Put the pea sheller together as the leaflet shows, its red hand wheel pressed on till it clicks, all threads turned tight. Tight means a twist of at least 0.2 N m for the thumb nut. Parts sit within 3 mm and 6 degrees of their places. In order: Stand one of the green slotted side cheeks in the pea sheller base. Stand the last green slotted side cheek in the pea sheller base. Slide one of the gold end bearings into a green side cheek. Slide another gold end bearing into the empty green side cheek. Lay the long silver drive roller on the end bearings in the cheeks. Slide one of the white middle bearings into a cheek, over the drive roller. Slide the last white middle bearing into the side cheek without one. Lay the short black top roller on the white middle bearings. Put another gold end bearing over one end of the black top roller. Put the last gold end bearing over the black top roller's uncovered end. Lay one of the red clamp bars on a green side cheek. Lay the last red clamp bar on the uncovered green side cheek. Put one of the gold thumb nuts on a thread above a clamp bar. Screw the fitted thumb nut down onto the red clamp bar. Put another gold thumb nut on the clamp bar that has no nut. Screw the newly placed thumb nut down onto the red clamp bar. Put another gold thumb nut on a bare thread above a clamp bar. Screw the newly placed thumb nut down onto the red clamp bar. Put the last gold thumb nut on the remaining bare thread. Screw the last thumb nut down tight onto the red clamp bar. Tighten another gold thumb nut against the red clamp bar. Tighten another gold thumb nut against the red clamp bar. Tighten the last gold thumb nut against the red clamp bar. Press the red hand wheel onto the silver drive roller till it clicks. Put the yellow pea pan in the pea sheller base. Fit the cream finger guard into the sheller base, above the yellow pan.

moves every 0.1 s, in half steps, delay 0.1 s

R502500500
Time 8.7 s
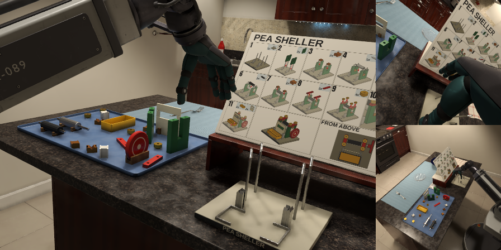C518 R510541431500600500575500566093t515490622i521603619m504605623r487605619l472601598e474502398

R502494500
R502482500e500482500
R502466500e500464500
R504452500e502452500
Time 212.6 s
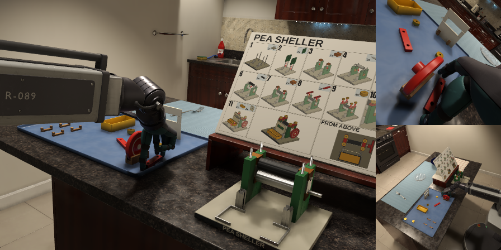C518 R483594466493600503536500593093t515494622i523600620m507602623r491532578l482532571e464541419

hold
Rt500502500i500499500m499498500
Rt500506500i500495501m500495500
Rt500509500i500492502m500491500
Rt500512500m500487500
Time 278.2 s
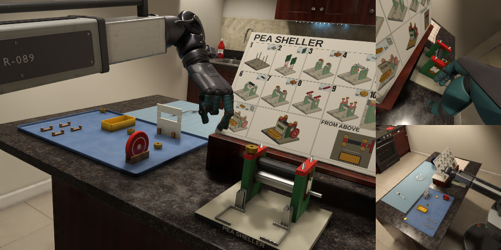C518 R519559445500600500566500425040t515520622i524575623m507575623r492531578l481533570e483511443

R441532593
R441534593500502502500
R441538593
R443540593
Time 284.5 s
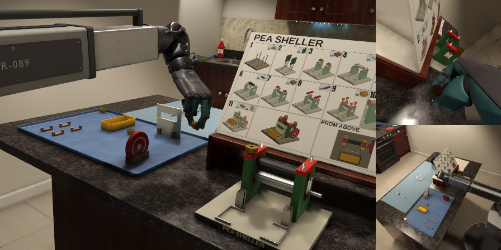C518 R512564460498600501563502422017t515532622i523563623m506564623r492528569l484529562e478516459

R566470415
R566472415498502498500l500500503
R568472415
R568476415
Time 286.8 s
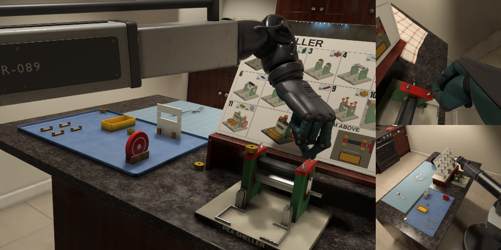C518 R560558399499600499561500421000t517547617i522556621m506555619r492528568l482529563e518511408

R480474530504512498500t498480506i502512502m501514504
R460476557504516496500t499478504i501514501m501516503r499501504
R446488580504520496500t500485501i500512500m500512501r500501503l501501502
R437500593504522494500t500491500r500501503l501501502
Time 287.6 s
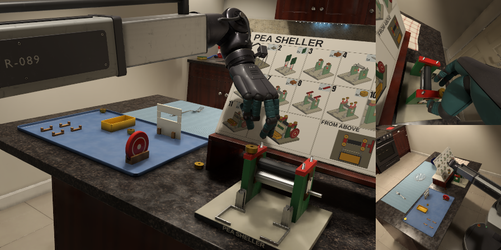C518 R540555427506600503541500409040t515520622i523575623m506575623r492531577l482531569e505508431

R437524593504518496500l500501501
R437526593502518496500
R437530593502520496500
R439534593504520496500
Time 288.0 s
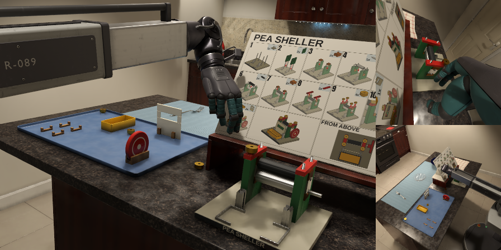C518 R527560446511599503528500404040t515520622i523575623m506575623r491531578l481532570e494513449

R443540587504520496500
R457552564504518496500
R475564536502514498500
R489570515
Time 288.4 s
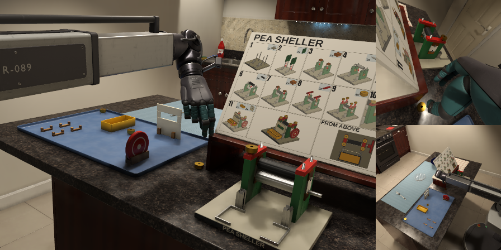C518 R517570461516599503515501401040t515520622i523575623m506575623r491531578l481532570e486520466

R496572504
R500564500
R502550500
R502530500
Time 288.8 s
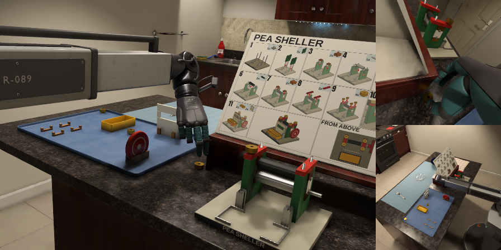C518 R515583463516599503513501401040t515520622i523575623m506575623r491531578l481532570e485532468

hold
R502500498
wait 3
R504500498
hold
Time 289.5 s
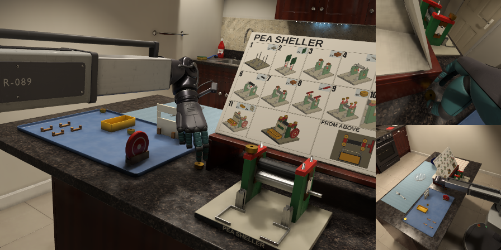C518 R515586463516599503513501401040t515520622i523575623m506575623r491531578l481532570e485536468

hold
hold
R500510498
R500522496
R500530498
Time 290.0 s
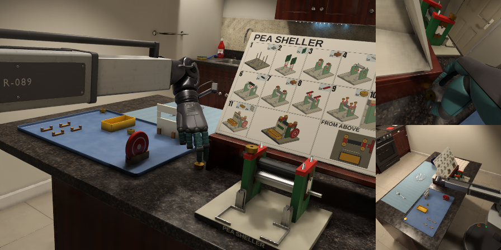C518 R515586463516599503513501401040t515520622i523575623m506575623r491531578l481532570e485536468

R502530498
R502526500
R502522500
R502514500
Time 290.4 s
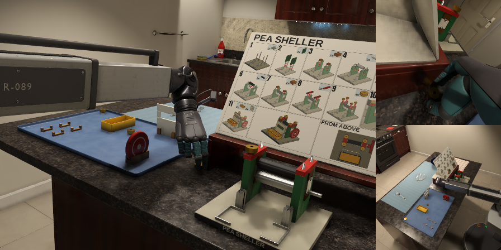C518 R515592462516599503513501401040t515520622i523575623m506575623r491531578l481532570e485541468

hold
R502504500502500500500
hold
Rt500502500m500499500
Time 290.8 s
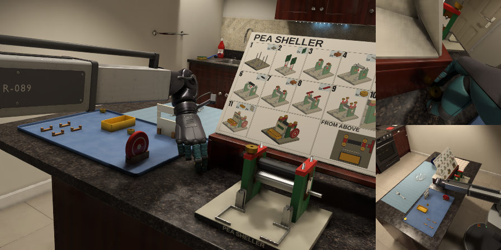C518 R515594462516599503513501401040t515520622i523575623m506575623r491531578l481532570e485543468

Rt500505500i500497500m500495500
Rt500509500i500493500m500492500
Rt500510500i500490500m500489500
Rt500504500i500490500m500489500
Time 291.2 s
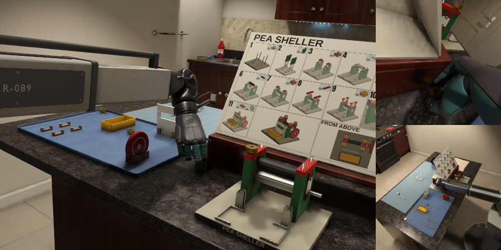C518 R515594462516599503513501401030t515526622i523570623m507571623r491531578l481532570e485543468

Rt500504500i500497500m499495500
Rt500500499m499500500
Rt501509497i500498499m499497498r500500498l501500499
Rt502516494i499493498m499493497r501499496l502500497
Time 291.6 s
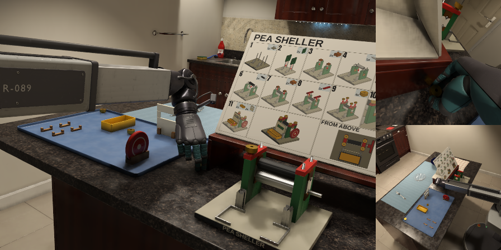C518 R515594462516599503513501401022t515529622i524566623m506566623r491531578l481532570e485542468

Rt502520493i499490498m499490497l502499496
Rm500491497r500499496l502500496
Ri498489497r500499496l502499496
Rt502517494m500491497r500499496l501499496
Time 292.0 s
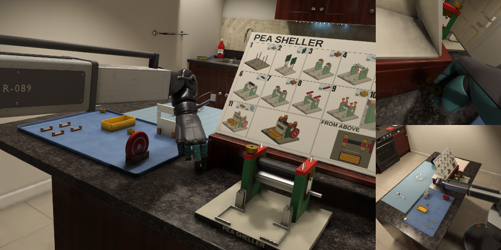C518 R515594462516599503513501401017t515533621i524565623m506564622r492530574l483531565e485543468

R502502500i498489497r500499496l501499496
Rr500499496l501500496
Rr500499496l501499502
Rm500493498l501499502
hold
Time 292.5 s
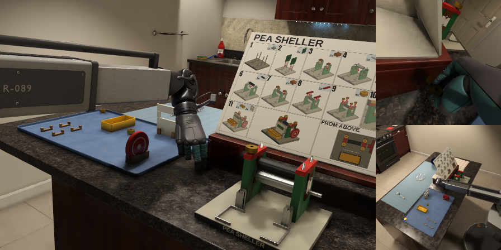C518 R515594462516599503513501401017t515532621i523565622m506564622r492529569l484530561e485543468

Rl501500503
hold
hold
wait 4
R502482500
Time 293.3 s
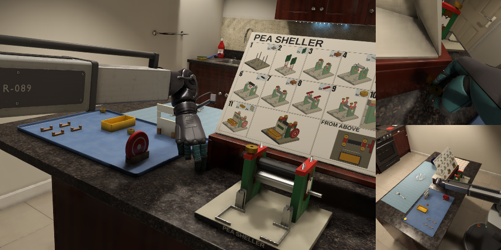C518 R515594462516599503513501401017t515532621i523565622m507564622r492529570l484529562e485543468

R502462500
R502442500l500500502
R504432498
R504428498
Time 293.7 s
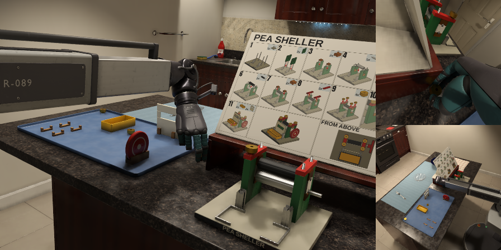C518 R515585462516599504513501401017t515532621i523565623m507564623r492529570l483529562e485537468

R504430498
R502430500
R506430496
R518432475
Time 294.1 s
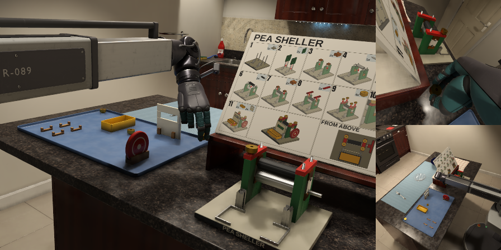C518 R516570462516599504513502401017t515532621i523565623m507564623r492529569l483528563e485524467

R534436451
R549446430
R558460419500500498500
R561472413
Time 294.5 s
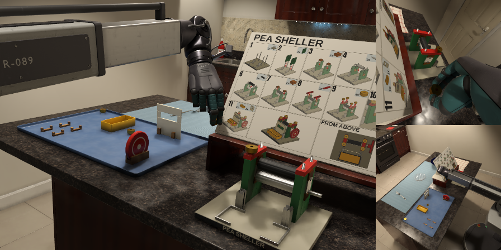C518 R523558451516599504513502401017t515532621i523565623m507564623r492529569l483528563e490512460

R561476413
R561480411
R563484409
R563488411498498498500
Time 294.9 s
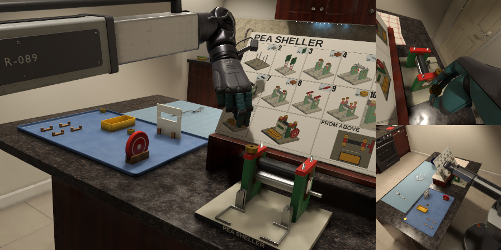C518 R536553433516599504513502401017t515532621i523565623m507564623r492529569l483528563e500508444

R563490409
R563496409
R563500411
R561510413
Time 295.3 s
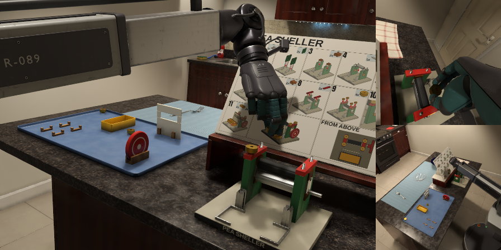C518 R549552414516599504514501401017t515532621i523565623m507564623r492529569l483528563e511506427

R558518419
R542526441
R525528466
R511520487
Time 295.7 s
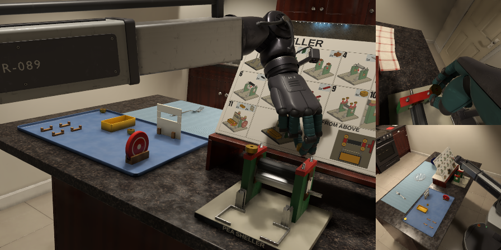C518 R559556399516599504514501401017t515533621i523565623m507564623r492529569l483528563e520509414

R504508498500500498500
hold
hold
hold
hold
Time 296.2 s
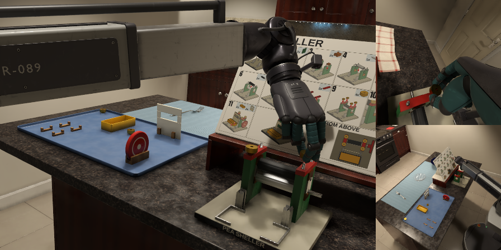C518 R560557398517598504514501401017t515533621i523565623m507564623r492529569l483528563e521511412

hold
R500500502
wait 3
R500502502496502502500
R500502504494502504500
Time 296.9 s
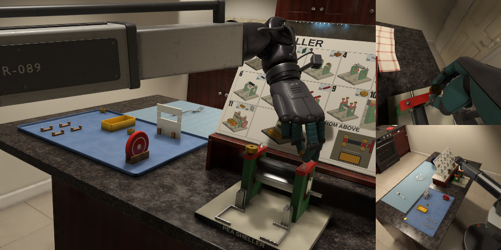C518 R559557399517598503514501401017t515533621i523565623m507564623r492529569l483528563e521511413

R502502506492502505500
R502502504492502505500
R502506502
R500508500
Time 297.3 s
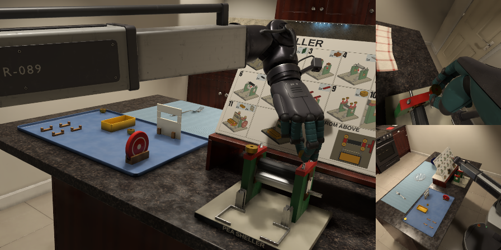C518 R559558399514599498513496401017t515533621i523565623m507564623r492529569l483528563e523512416

R500506500
R500504500
R502506500
R502510500
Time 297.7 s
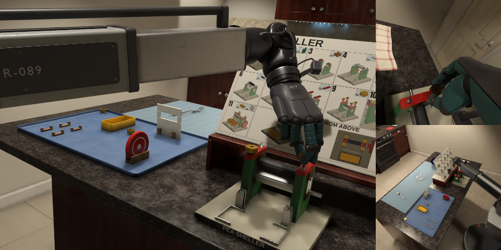C518 R559559399514599498513496401017t515533621i523565623m507564623r492529569l483528563e523514416

R502512500
R500510500
R500506500
hold
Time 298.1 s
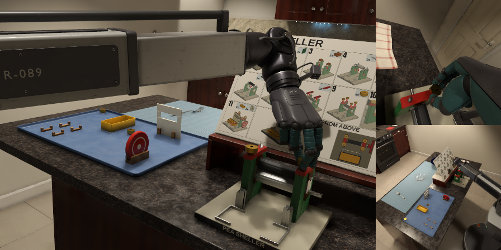C518 R559561399514599498513496401017t515533621i523565623m507564623r492529569l483528563e523515416

hold
Rt501509497i499494499m500496499r500500499l500500501
Rt499500500i499500500m499500500r500500499l500500499
Rt500499500i500501500m500501500r499500500l501500500
Rr499500500l501500500
Rt500499500i500501500m501501500r500500501
Rm500501500r501500500
Rt500495500i500505500m500506500
Rt500490500i500509500m500509500r500501503l501501502
Rm500507500l500503506
Ri500504500r499500503l500502505
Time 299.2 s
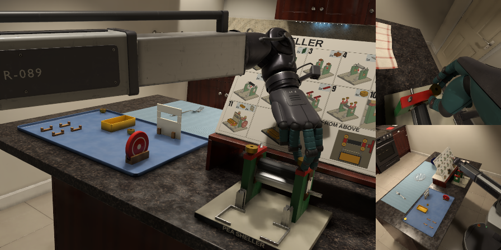C518 R559561399514599498513496401031t515526622i523572623m507571623r493529570l483528563e523516416

Ri501500500r499501503
Ri500499500r499501503l500501502
R504500500500500506500i500499500r499501503
R506500500501500512500r499501503l501501502
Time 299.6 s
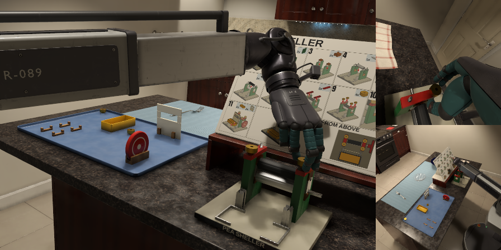C518 R559561399514599498513496401040t515520621i524575623m507575623r492530576l482531568e523516416

R506498498503500516500r500501502l501501502
R506498496503500518500
R501498488503500514500l500501501
R496500472501500508500l500501501
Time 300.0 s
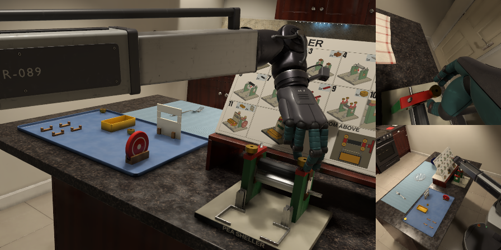C518 R560561399503600500513500401040t515520621i524575623m507575623r492531578l482531570e528514415

R500500472
R517500485
R527500492
R531500484t502507500
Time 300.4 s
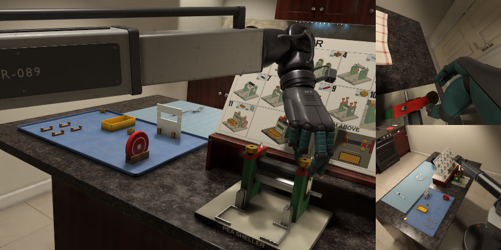C518 R561561395500600500513500401046t512514622i524575623m507575623r492532578l482532570e530513411

R524502470t504509500
R513502461t503512499
R497500462t500514498
R482500469t497511498
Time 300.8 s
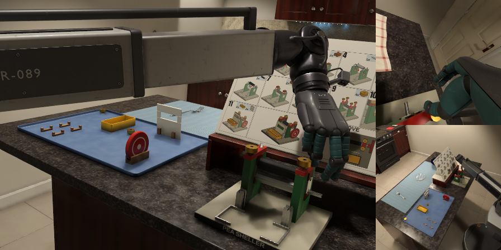C518 R565561389500600500513500401041t518519623i524575623m507575623r492532578l482532570e534513407

R473500484t498501500
R470500500t499496500
R475500516t499495501
R482500527
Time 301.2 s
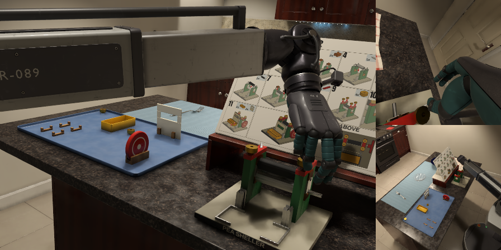C518 R559561387501600500513500401037t515523622i524575623m507575623r492532578l482532570e529514404

R493502535
R507502538t500496500
R521502533t502493501
R532502522t505491501
